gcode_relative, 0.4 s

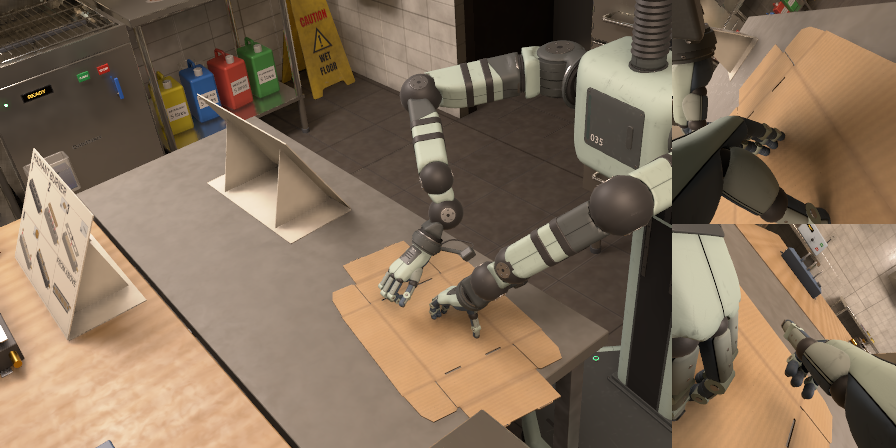R 545 -122 35, 15 0 -99, 99 4 15, 0, tips 54 80 67, 19 57 82, 5 59 87, -11 55 83. L 485 -22 13, 2 -2 -100, -17 99 -2, 81, tips 14 7 103, 18 -88 105, 3 -88 105, -10 -88 102. Base. Camera 1104 931 1090, -31 -76 -58, -87 46 -14

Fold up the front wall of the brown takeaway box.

T1 G91 G1 X0.5 Y0.2 Z-0.2
T2 G91 G1 X-1.0 Y-1.7 Z-2.2 A0.7 B-0.1 C-0.5 S66.1
T2 M100 (middle) 0.6 1.2 -0.1
